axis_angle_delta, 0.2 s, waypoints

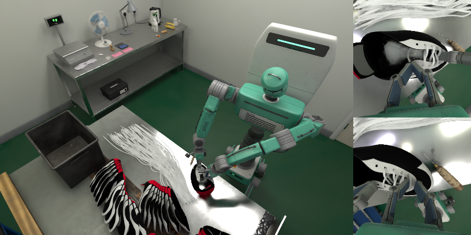R 511 -225 44, 20 21 -96, -72 -63 -29, 13. L 561 -140 61, 7 -32 -94, -51 -82 24, 0. Base. Camera 1215 63 1284, -58 -39 -72, -56 83 0

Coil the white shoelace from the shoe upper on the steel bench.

right position: 0.1 -0.1 -0.1; gripper: 0.0
left position: 0.0 -0.1 -0.3; rotation: 0.17 0.94 -0.29 0.3
base: 0.0 0.0 0.0
